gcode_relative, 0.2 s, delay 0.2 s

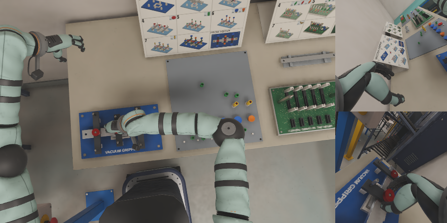R 433 55 59, 0 -2 -100, 23 97 -2, 30, tips 12 18 104, 20 61 105, 5 61 105. L 662 123 296, 0 0 -100, -49 87 0, 50, tips 13 -8 105, 20 -71 106, 5 -71 106. Base. Camera 308 -125 1042, 17 -2 -99, -15 -99 0

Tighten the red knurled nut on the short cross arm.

T1 G91 G1 X-0.3 Y0.0 Z0.5 A0.2 B0.2 C24.0 S30.5
